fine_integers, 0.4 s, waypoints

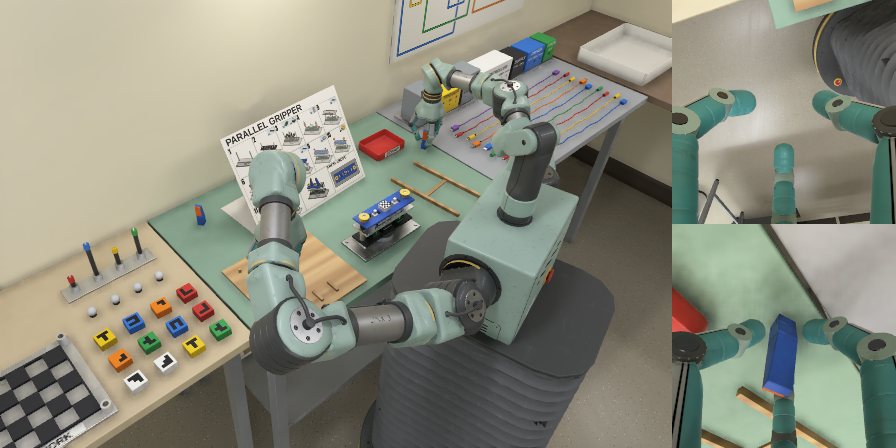R 485 -621 38, -1 0 -100, -99 -17 0, 34, tips 0 -25 146, 22 13 147, -22 13 147. L 354 320 298, 0 0 -100, 0 -100 0, 50, tips 0 33 147, 29 -16 147, -29 -17 146. Base. Camera -138 915 1130, 39 -62 -67, -83 -55 3
48521,-62078,3815,23965,-20273,-73,3414,0,-2503,14632,2161,1269,14668,-2173,1259,14662,35367,32010,29849,-31400,-12,34,5013,0,3319,14682,2858,-1634,14663,-2867,-1651,14615,0,0,0

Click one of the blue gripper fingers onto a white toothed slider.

48547,-62076,2720,23981,-20291,-28,3426,0,-2512,14631,2168,1281,14664,-2179,1273,14658,35341,32047,29850,-31405,-13,26,5054,0,3340,14688,2892,-1644,14672,-2873,-1659,14598,-8,11,0
